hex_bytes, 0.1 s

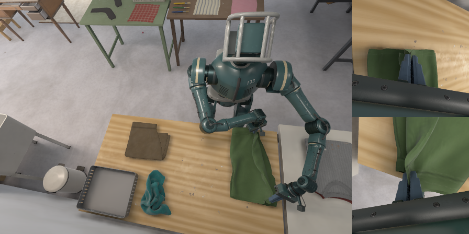R 399 1154 425, 15 98 -9, -93 11 -36, 3. L 400 1110 10, -54 79 -31, -83 -42 38, 2. Base. Camera 2035, -10 90 43, 99 11 0

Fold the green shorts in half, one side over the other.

8097E184B7FF80C7DAFFB7C87838417D27F17ECFFF800800800
